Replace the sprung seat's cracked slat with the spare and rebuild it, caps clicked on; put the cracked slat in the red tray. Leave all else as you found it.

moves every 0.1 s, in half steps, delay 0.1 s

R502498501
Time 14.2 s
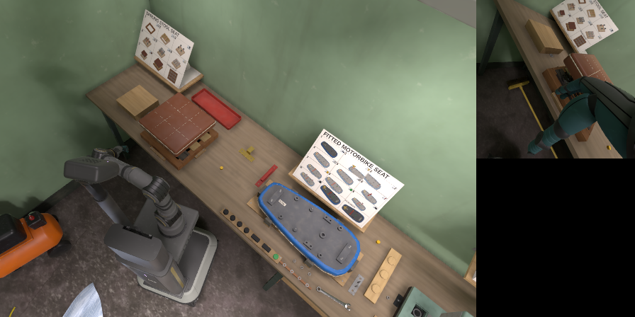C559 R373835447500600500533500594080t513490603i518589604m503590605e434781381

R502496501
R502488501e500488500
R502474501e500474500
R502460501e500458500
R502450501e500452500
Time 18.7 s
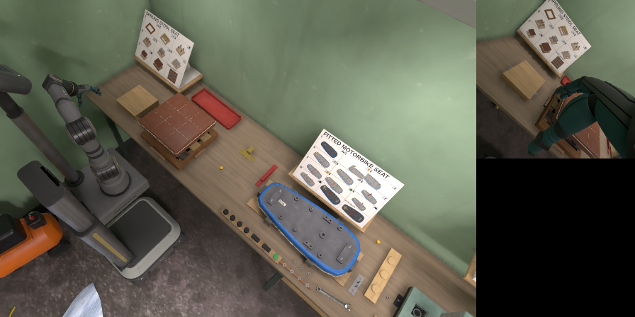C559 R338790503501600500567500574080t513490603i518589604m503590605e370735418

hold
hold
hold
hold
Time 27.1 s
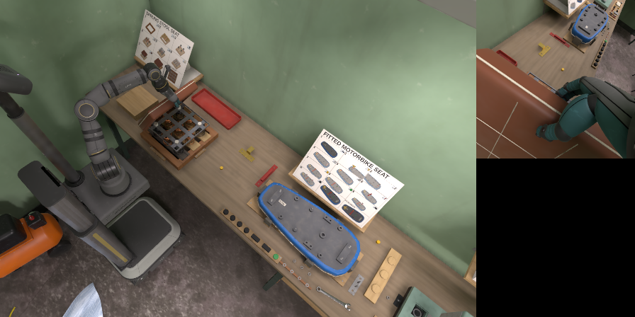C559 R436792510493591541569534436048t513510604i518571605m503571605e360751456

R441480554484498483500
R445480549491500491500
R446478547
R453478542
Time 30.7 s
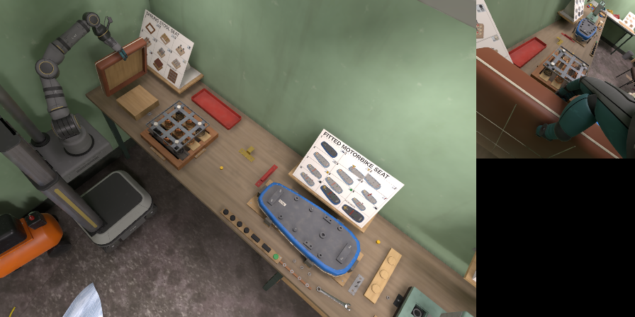C559 R363787581503595532571520433048t513510605i518571605m503571605e299760518

hold
hold
hold
hold
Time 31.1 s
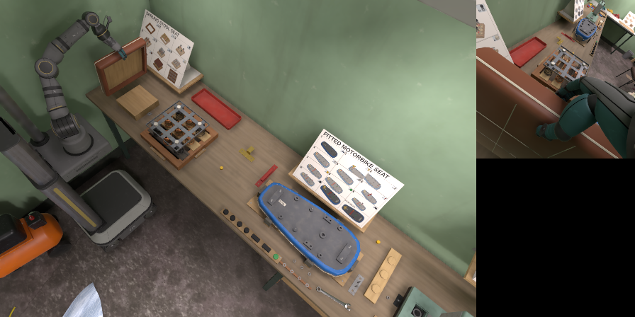C559 R362787581503595532571520433048t513510605i518571605m503571605e298760519

hold
hold
R480502499501498503500
R459512502
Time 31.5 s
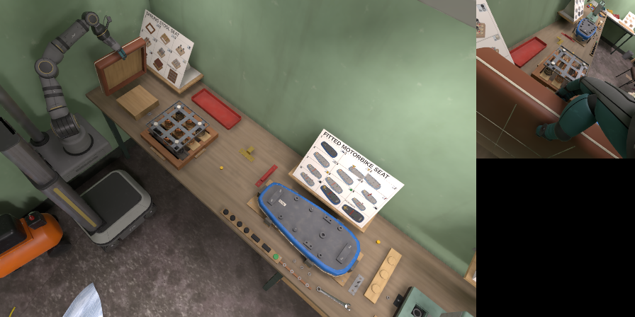C559 R362787581503595532571520433048t513510605i518571605m503571605e298760519

R444530506503496504500
R447546508505498507500
R463556507507498508500
R480558506507500508500
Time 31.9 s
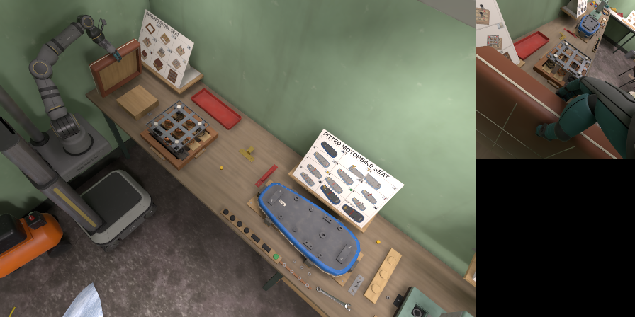C559 R352794583501594533572522434048t513510605i518571605m503571605e292760517

R493548501505500507500
R502540496505500507500
R506532492505500507500
R511530490506500505500
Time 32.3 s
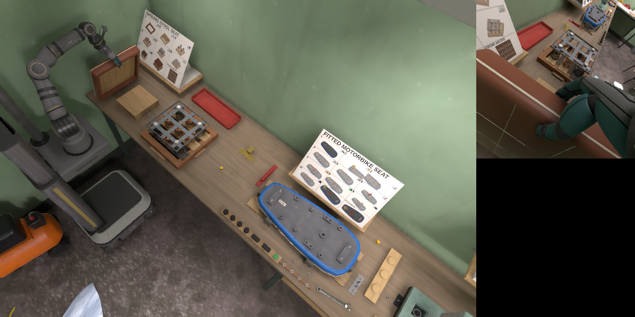C559 R351803583497593536571527435048t513510605i518571605m503571605e289761516

R521526479509500509500
R533524469513500515500
R550526451520500523500e518468477
R564534440526500528500e531458473
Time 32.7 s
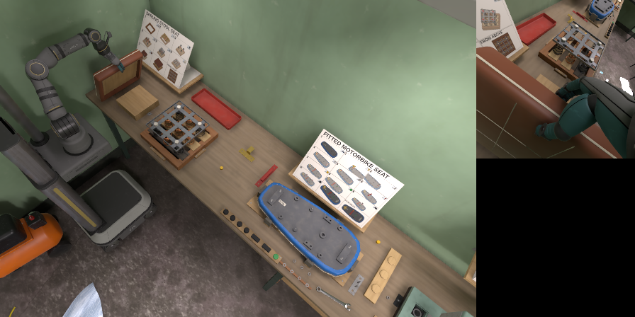C559 R355809580492591540570534437048t514510605i518571605m503571605e289759514

R571546435529500532500e545452471
R571554435531500533500e562452472
R569560435529502532500e573458477
R565562438529502532500t502533491i499477496m501488498
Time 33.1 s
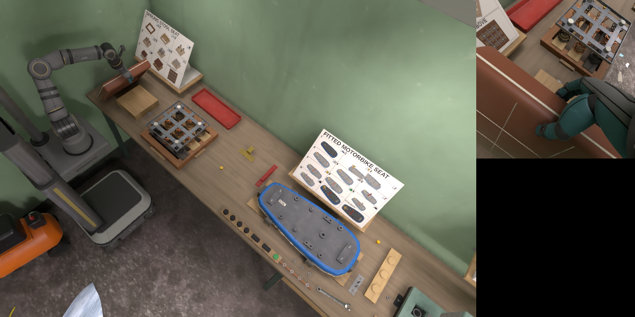C559 R367817569475579556561557445048t514510605i518571605m503571605e296752510

R561564443529500532500
R556566447528500529500
R549564455525500526500
R541560460524502525500
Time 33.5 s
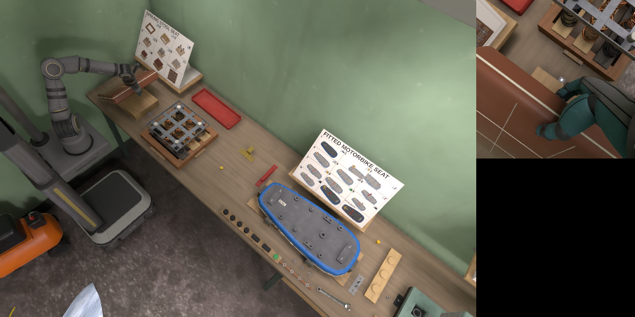C559 R376829560462563568548576457048t513510605i517571605m504571605e312748509

R537558465522500524500
R534558470521500521500
R528554474519500520500
R525552476517500519500
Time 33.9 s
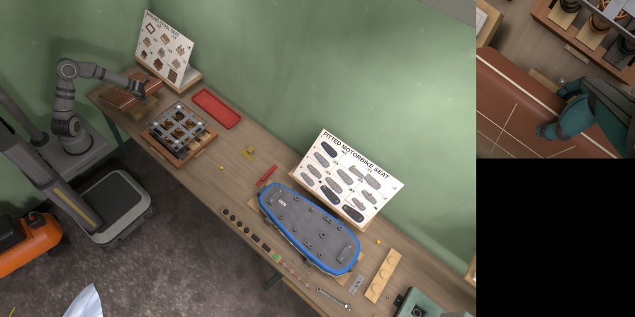C559 R383840554454547575536587467048t513510605i517571605m504571605e326751512

R520548481517500519500
R518546482516500517500
R513542486516500517500e549542513
R510538489514500513500t502525495i500483498m500491499
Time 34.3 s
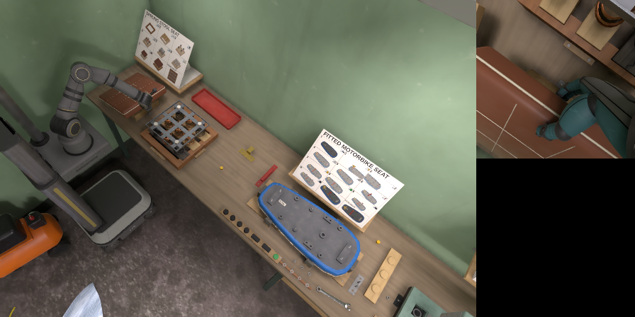C559 R386849551450534579526593476048t513510605i517571605m504571605e338758515

R505534494507502508500t501509499i500494500m500497500
R504532495502502501500t500499500i500501500m500501500
R501532498497502496500t500499500i500501500m500501500
R500532500495502496500t500499500i500501500m500501500
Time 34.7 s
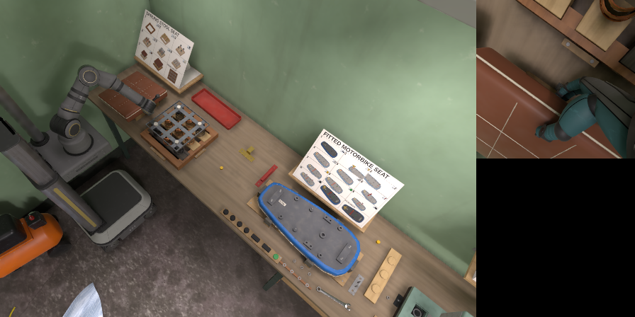C559 R387855550449529581523595480051t513509605i517573605m504573605e343764516

R500526500495502496500t500499500i500501500m500501500
R498524499495502496500t500495500i500504500m500505500
R498520499495500496500t500487499i500510500m500511500
R499518502495500496500t500490500i500510500m500510500
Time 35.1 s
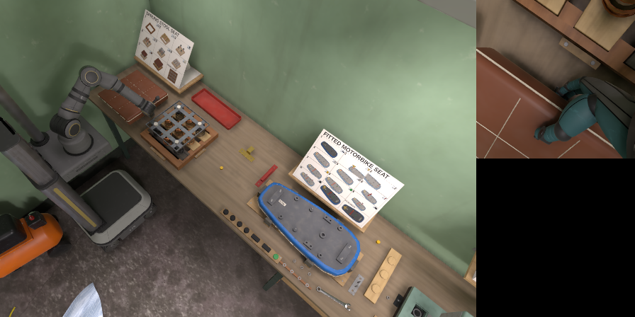C559 R387860550451532581525594477060t513505605i518578605m504577605e344766518

R499512502t500496500m500504500
R500506500i500499500m500498500
Ri500496500m500496500
Rt500501500i500496500m500496500
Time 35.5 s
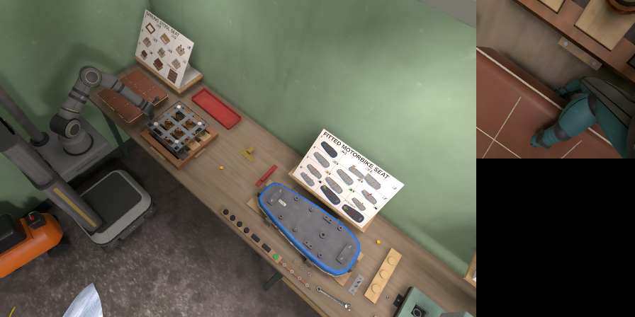C559 R387863550451534580526593476073t513498605i518585605m504582605e344767519

Ri500496500
Rt500501500
hold
R500500500i500499500
R499500502i500498500
hold
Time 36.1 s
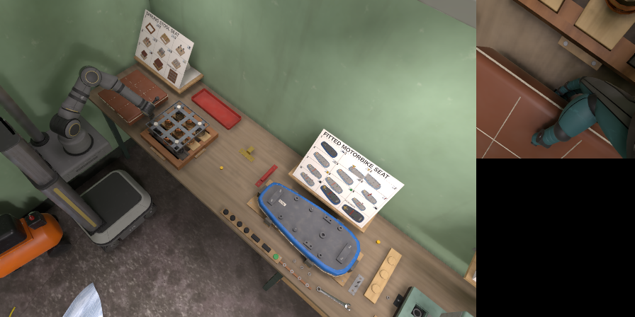C559 R386863550451534580526593476067t513500605i518580605m504579605e344767519

hold
hold
R509496491494500495500t500497500i500503500m500503500
R516490485490500489500
R519474483484500483500m500503500
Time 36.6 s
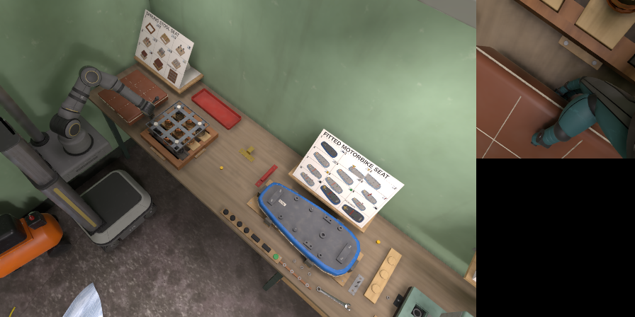C559 R387863550451536580527593475068t513499605i518580605m504580605e343767519

R516456485481500480500t500499500
R509440491480500477500e440458496
R504428495478500476500e430454493
R500412500476500475500e419452488
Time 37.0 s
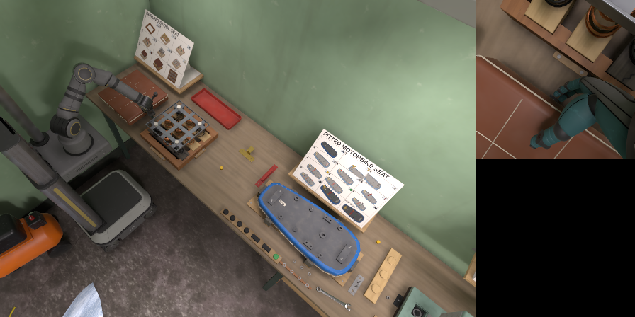C559 R390856547457550575538586465073t513496605i518582605m504582605e336762518

R502402501474500472500e414454481
R507402495473500469500e417464482
R517414488471498468500t500503500i500497500m500497500
R527436480474488472500t500504501i500497501m500499500
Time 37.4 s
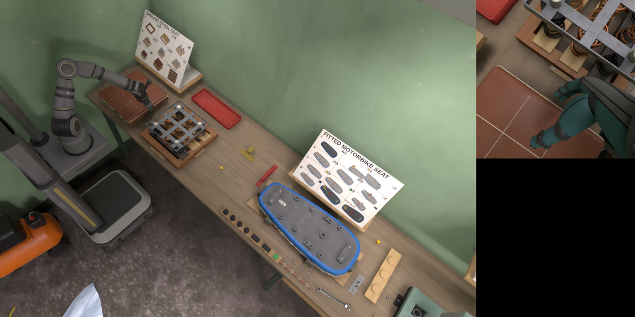C559 R390841547467568566552571453073t513496605i518582605m504582605e322754515

R539458474476478475500t500513501i499491501m500496500
R550476464480470477500t500502500i500498500m500499500
R558488459482468478500t500508500i500494500m500496500
R562496454482466478500t500495499i500504499m500499500
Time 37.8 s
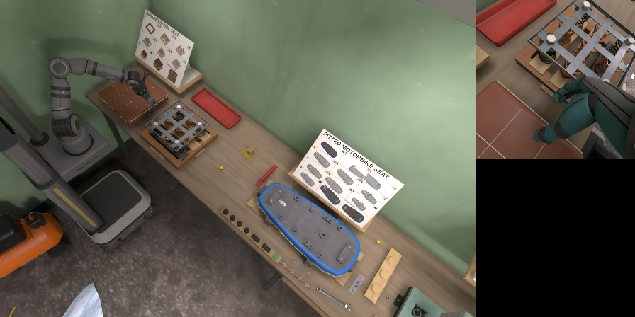C559 R397832542474582551568554450060t513505605i518575606m504579605e317753515

R564502451481466480500m500501500
R566504450481466480500m500501500
R566502450482468478500
R565502452482468478500
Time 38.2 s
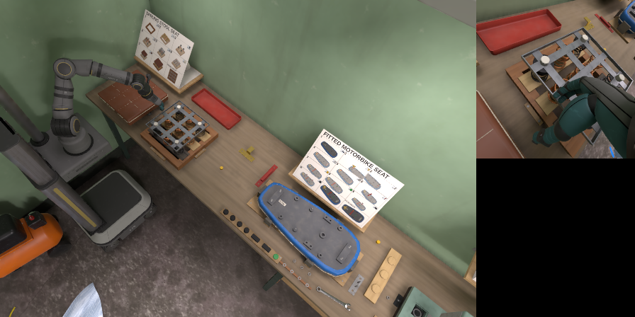C559 R408832533475590536583539461065t513501605i518579605m504579605e323753515

R564502451482468478500
R564502451480468477500e532506493
R565502449480468477500e534504490
R565502449483468476500e536502484
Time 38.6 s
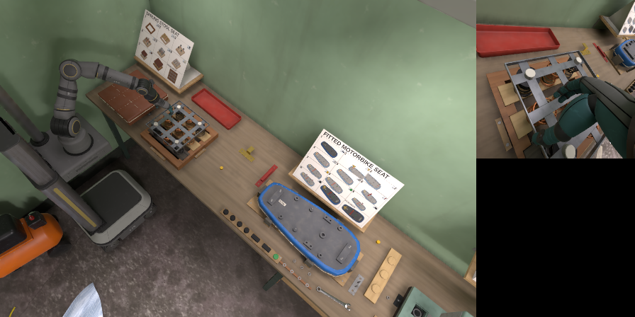C559 R420833523482596520594523476066t513500605i518579605m504579605e330754513

R564502451482468478500e540496477
R560502453484470479500e539494474
R553502459485472481500
R540502468489478486500
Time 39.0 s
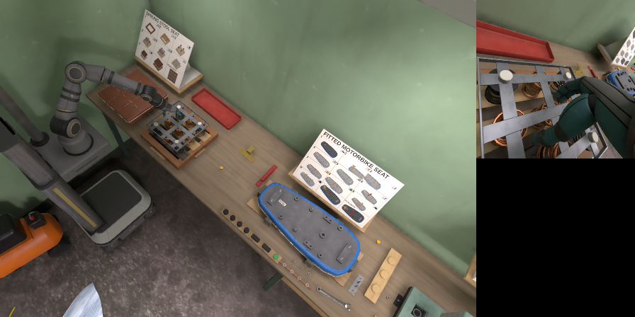C559 R432833514493600506599508494066t513500605i518579605m504579605e337754510

R528502478492486489500
R514500489
hold
hold
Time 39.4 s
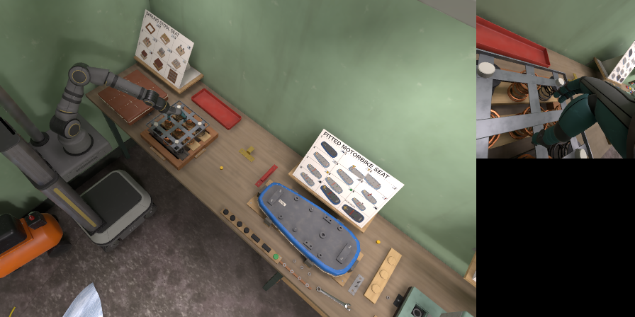C559 R438834509499600500600500504066t513500605i518579605m504579605e341753506

R501500498500500500500
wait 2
R500520500
R502540501500498500500
R502558501
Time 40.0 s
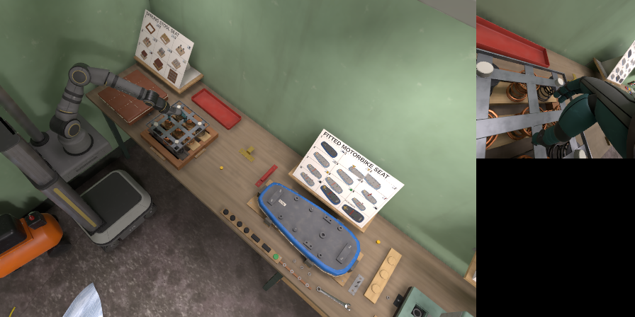C559 R438834509500600500600500504066t513500605i518579605m504579605e341753506

R502560501
R500558500
R500550500
R500534500
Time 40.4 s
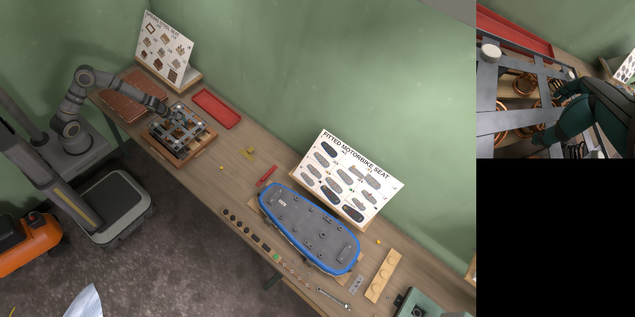C559 R438845509500600500600500505066t513500605i518579605m504579605e346755506

hold
hold
Rt500503500i500496500m500497500
Rt500505500i500494500m500495500
Rt500505500i500494500m500495500
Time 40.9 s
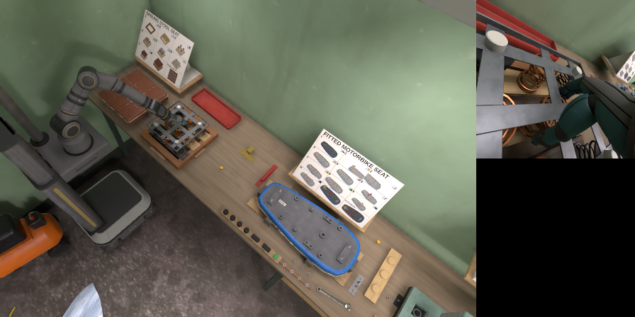C559 R438849509500600500600500505065t513500605i518578605m504578605e348756505

Rt500505500i500494500m500495500
Rt500505500i500494500m500495500
Rt500505500i500494500m500495500
Rt500504500i500498500m500495500
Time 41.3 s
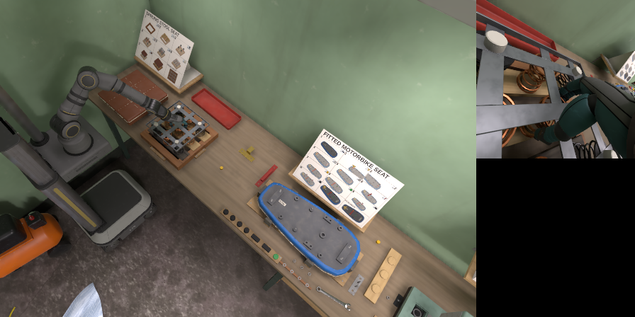C559 R438849509500600500600500505052t513507605i518571605m504572605e348756505

Rt500499500i500500501m500495500
Rt500506500i500495500m500498500
Rt501521497i500486498m500494498
Rt502533492i500479495m500490497
Rt503535490i499477495m500488497
Rt503536489i499476494m500486497
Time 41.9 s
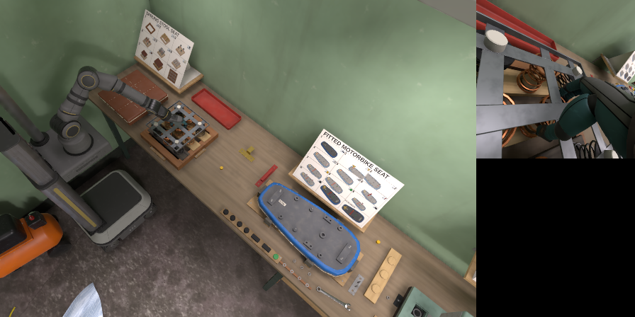C559 R438850509500600500600500505044t513511604i518568605m503568605e348757505

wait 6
R503496499
hold
hold
hold
R501484498
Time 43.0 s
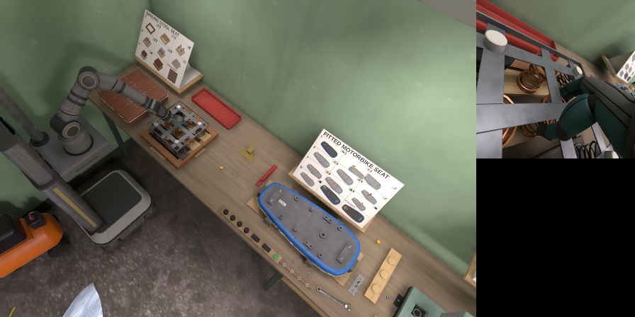C559 R438850509500600500600500505044t513511604i517568605m503568605e349757505

R498472499
R500458500
R498448499
R501430498t502535489
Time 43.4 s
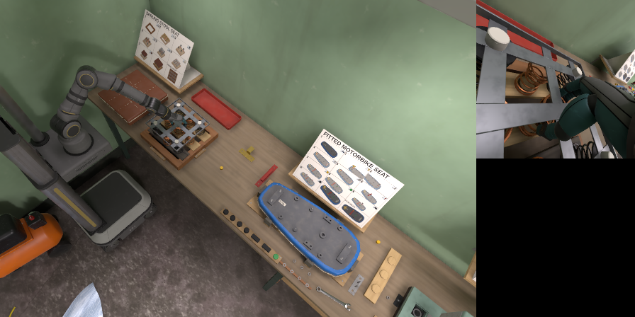C559 R438846509500600500600500505044t513511604i517568605m503568605e347756505

R500420500
R500414500
R498420499e471488504
R499430497
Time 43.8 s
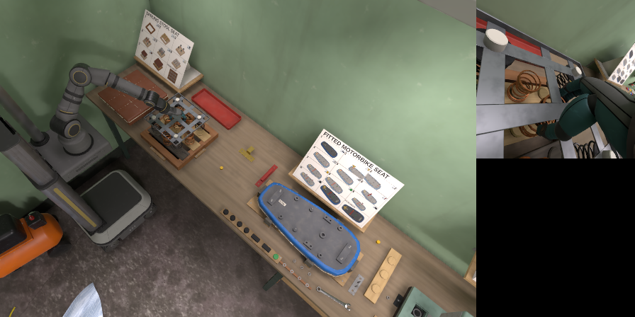C559 R438833509500600500600500505044t513511604i518568605m503568605e342753505

R498442499
R500462500
hold
hold
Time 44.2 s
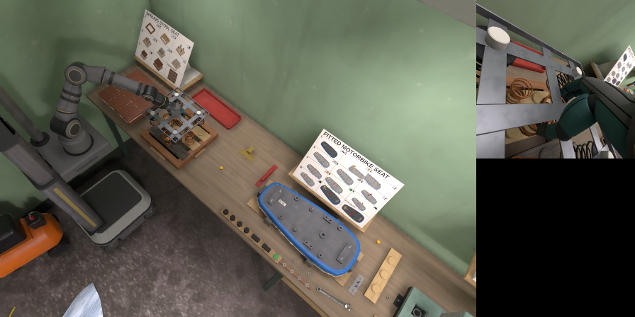C559 R438824509500600500600500505044t513511604i518568605m503568605e338751506

hold
hold
hold
hold
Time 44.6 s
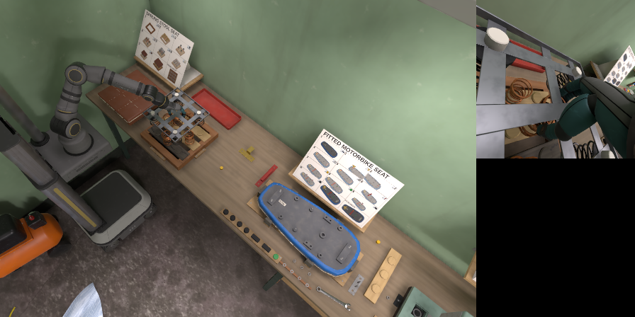C559 R438825509500600500600500505044t513511604i518568605m503568605e338751506

hold
R484492510
R468492525
R443492546498500499500
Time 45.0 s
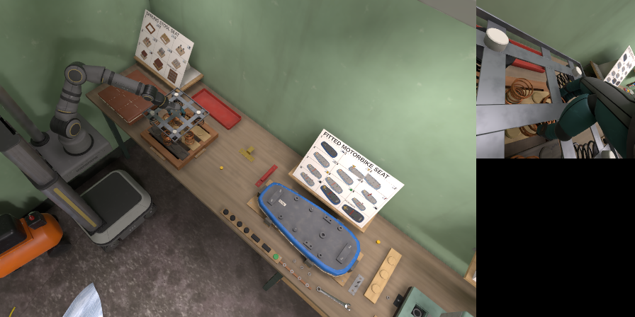C559 R437825510500600500600500505044t513511604i518568605m503568605e338751506

R426492562
R412494571
R409494574497502501500e413508533
R406494575e409516536
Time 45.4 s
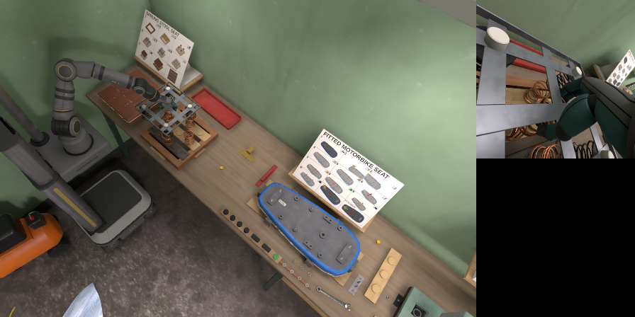C559 R424824521501600499600499505044t513511604i518568605m503568605e327749509

R407494577496502500500
R407492577
R406494575
R408492576497500501500
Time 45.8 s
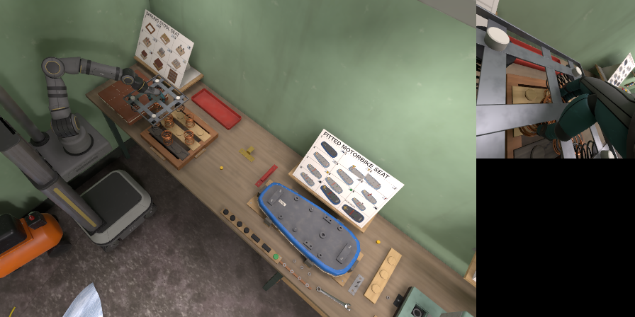C559 R407824535501600497600499504044t513511604i518568605m503568605e310753515

R408494576
R408494576496500500500
R409498574
R415504570
